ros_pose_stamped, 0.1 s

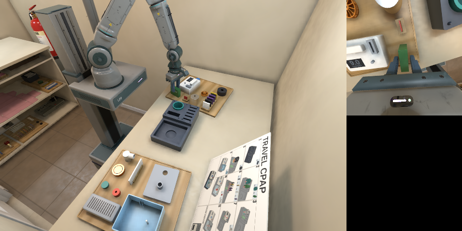R 382 195 59, 0 1 -100, -31 -95 -1, 32. Base. Camera 749 -572 679, -32 63 -71, 90 43 -2
pose: {position: {x: 0.3824, y: 0.1954, z: 0.0594}, orientation: {x: -0.988, y: 0.155, z: 0.002, w: 0.006}}
gripper: {position: 0.0319}
base: {forward: 0.0000, left: 0.0000, turn_left: 0.000}

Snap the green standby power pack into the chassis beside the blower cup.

pose: {position: {x: 0.3824, y: 0.1953, z: 0.0595}, orientation: {x: -0.988, y: 0.155, z: 0.002, w: 0.006}}
gripper: {position: 0.0179}
